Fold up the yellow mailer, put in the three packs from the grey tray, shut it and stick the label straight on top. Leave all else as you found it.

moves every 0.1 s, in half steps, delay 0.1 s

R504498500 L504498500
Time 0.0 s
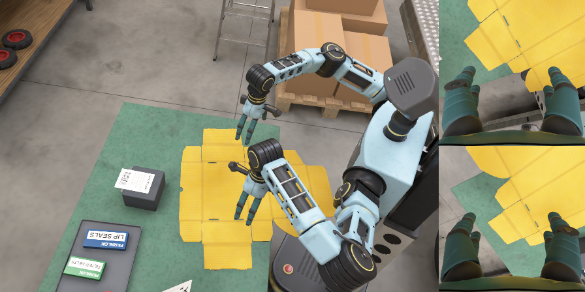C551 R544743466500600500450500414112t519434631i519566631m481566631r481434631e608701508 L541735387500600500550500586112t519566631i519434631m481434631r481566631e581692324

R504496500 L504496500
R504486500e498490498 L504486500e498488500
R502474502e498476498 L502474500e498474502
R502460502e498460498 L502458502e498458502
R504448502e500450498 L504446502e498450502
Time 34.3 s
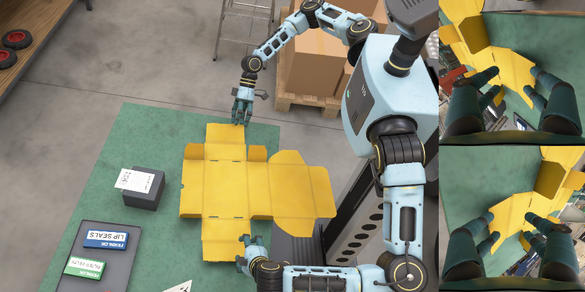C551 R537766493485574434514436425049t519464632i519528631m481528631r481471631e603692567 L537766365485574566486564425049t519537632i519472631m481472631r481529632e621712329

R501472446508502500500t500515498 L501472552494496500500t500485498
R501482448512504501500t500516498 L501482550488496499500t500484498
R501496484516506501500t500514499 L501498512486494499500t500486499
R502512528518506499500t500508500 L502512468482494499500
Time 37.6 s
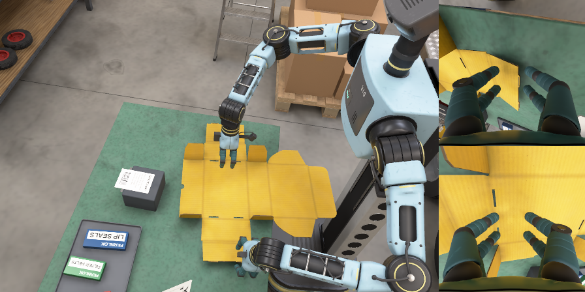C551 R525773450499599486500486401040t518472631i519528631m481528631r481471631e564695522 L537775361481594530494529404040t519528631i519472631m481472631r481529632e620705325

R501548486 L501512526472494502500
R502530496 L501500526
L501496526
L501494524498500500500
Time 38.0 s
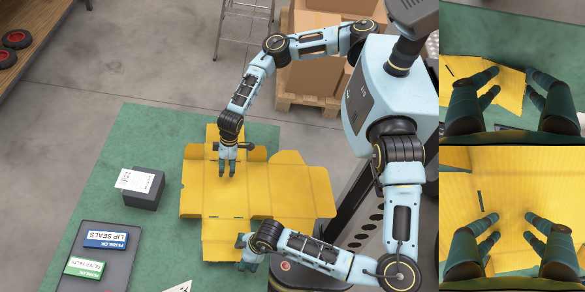C551 R524779447500599487500487401040t518472631i519528631m481528631r481472631e564698514 L536778365480597514497514401040t519528631i519472631m481472631r481529632e617708327

L501492522r500499499
L501482518
R504510502t501499500 L503476518
L503466524
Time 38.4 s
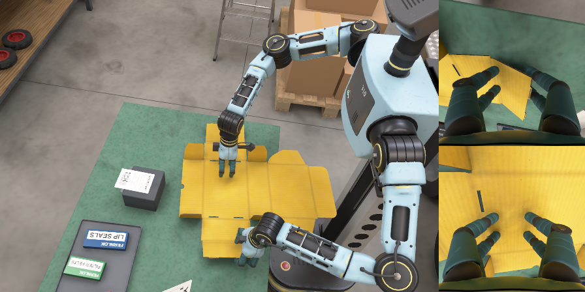C551 R524779446500599487500487401040t518472631i519528631m481528631r481471631e564698514 L536776368480597514497514401040t519528631i519472631m481472631r481530631e616709328

Rt501499501r500501500 L502460532r500497500
L500460544508502496500
L499464556518504493500r500496500
L501480562526504493500
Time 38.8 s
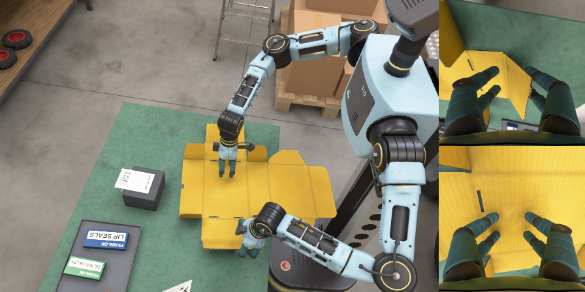C551 R524779446500599488500488401040t519472631i519528631m481528631r481471631e564698513 L537770373480597516497516401040t519528631i519472631m481472631r481530631e614709328

Rr500501501 L501490560530506496500
Rt500499501 L503486550528506498500
L502472542528506500500r500496499
L502454544526504499500
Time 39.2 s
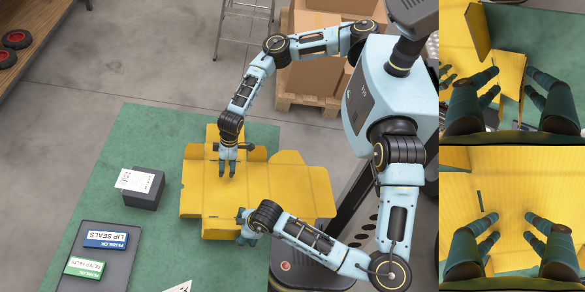C551 R524779446500599488500488401041t519472631i519528631m481528631r481471631e564698513 L537767382484594532495531405042t519530631i519472631m481472631r481530631e613712330

L501440554526504499500
L502436570524504499500
L501440582524504501500
L503456592522504501500t500496500r500501501
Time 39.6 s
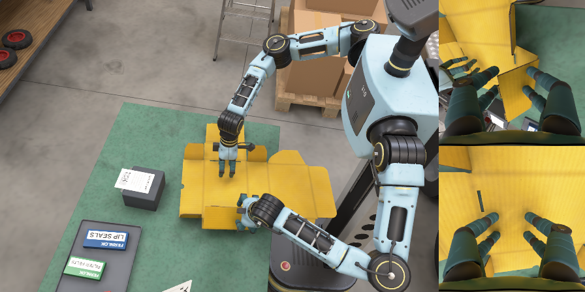C551 R524779446500599488500488401040t519472631i519528631m481528631r481471631e564698513 L537758391485588544493544410043t519531631i519472631m481472631r481526630e612713330

L503472598522504501500
Rr500502500 L503494596520504499500t500495499m500501499
L501506584518502499500t500497500m500503499r500501500
L502494534508500500500t500498500i500503499
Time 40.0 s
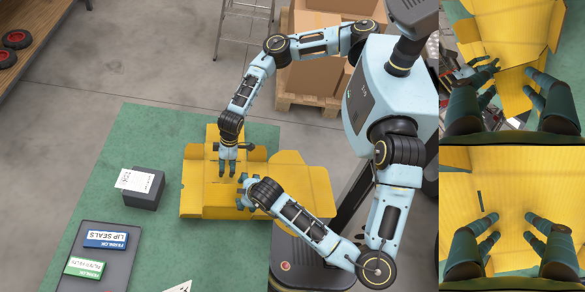C551 R524779447500599487500487401040t519472631i519528631m481528631r481472631e564698513 L537752407486583554490553416042t518527630i519469632m481468632r481528631e608718335

R504508502 L501472480498498504500i500504499m500506499
R504494504t500497500 L498446434488496505500t500498500i500504499
R503476510 L489428417480494507500i500501500m500502500
R503454522496500502500r500500501 L466412436474494505500m500499500
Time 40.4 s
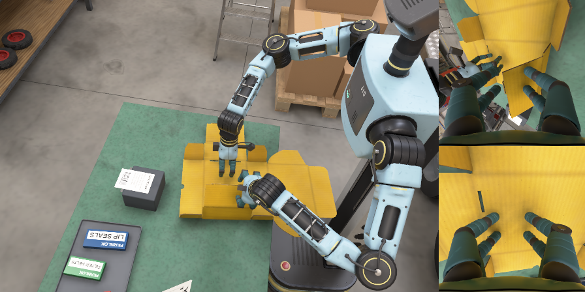C551 R524779447500599487500487401041t519472631i519528631m481528631r481473631e564698514 L536747404484584552490551415038t519526631i519472631m481473631r481528631e607717334

R504436538t500500501r500499500 L444406467468494502500t500501500e413476515
R505436560498500506500t500501500 L433420510462494494500t500502500e371494555
R506444578498500508500 L439444547461494486500e353498582
R507460595497500512500 L460482572461496478500e361488588
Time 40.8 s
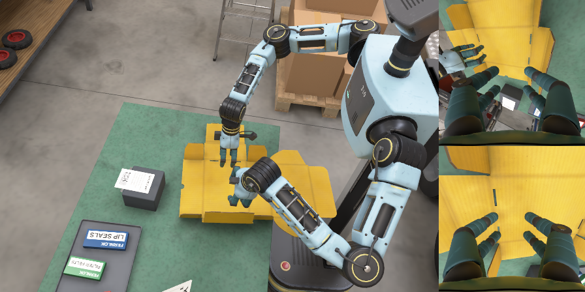C551 R525770453497599486500486401041t519471631i519528631m481528631r481472631e564694522 L528734398483592536494535407040t519528631i519472631m481472631r481528631e597711334

R510472603495500512500 L483518583464496472500e385478582
R514478607495500514500 L498562568471498476500e427484560
R518482605495498514500 L505596548481498483500e466504542
R524486606491498512500 L507620524490498491500
